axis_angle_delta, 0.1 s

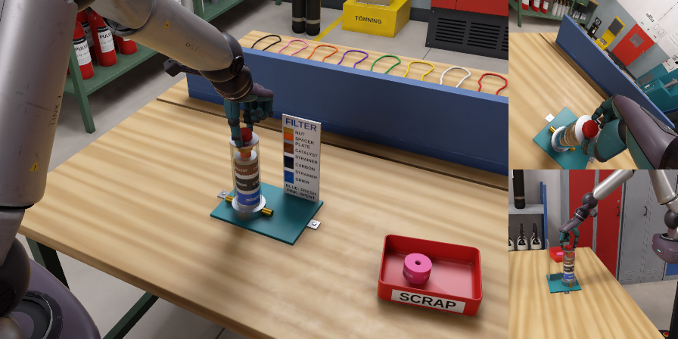R 603 110 203, -1 -2 -100, 92 38 -2, 25, tips 15 19 124, 15 75 125, 6 43 74, -10 40 66, -22 39 59. Base. Camera -23 -532 762, 58 57 -59, 68 -73 -5

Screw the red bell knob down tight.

position: 0.1 0.2 0.2; rotation: 0.03 -0.01 1.00 29.5; gripper: 2.5; thumb: 0.0 0.0 0.0; index: 0.0 -0.1 0.0; middle: 0.0 0.0 0.0; ring: 0.0 0.0 0.0; little: 0.0 0.0 0.0
base: 0.0 0.0 0.0
